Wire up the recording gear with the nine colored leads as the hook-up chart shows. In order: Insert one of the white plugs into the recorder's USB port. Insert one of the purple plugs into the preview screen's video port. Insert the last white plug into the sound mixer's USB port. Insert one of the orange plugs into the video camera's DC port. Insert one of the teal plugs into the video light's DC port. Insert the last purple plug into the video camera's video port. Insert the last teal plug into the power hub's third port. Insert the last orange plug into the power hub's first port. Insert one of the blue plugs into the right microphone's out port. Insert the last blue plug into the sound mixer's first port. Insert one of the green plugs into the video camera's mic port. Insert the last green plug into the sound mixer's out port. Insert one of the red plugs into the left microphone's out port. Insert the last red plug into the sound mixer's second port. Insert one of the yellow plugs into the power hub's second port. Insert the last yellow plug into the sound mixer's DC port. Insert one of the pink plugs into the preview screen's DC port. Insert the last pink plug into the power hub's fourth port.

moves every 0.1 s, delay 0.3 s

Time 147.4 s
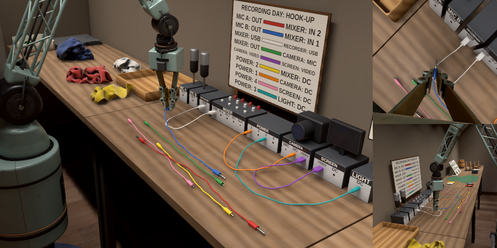C523 R490650652504600509593500464013e427471607

R509504537501518499500
R510506536502518499500
R511507534502518499500
R513509528502516499500
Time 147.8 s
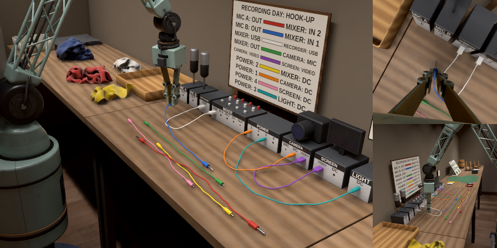C523 R493650668506600507580500439013e428475617

R515511523501513500500
R513509515501508500500
R510507509
R506504504
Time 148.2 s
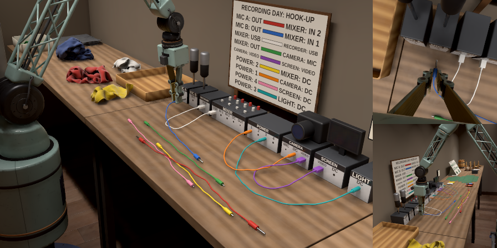C523 R497653682508600506562499421013e432480626

R503502502501500499500
hold
R500499500
hold
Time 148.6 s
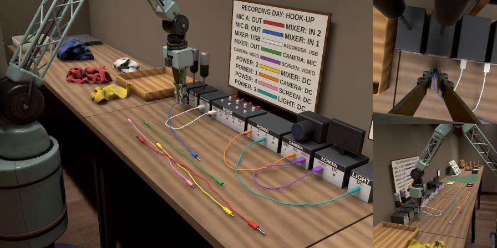C523 R502657686508600506556500417013e436484630

hold
R501500501
R503500502
R505500502
R505500503
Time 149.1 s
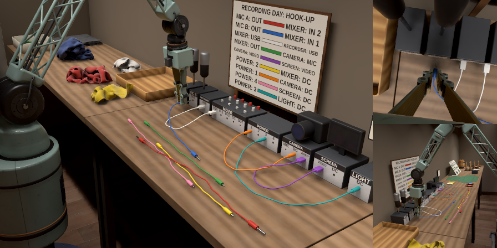C523 R502656687509599506556500417013e436484630

R505500503
R505500503500500499500
R505500503
R504500504
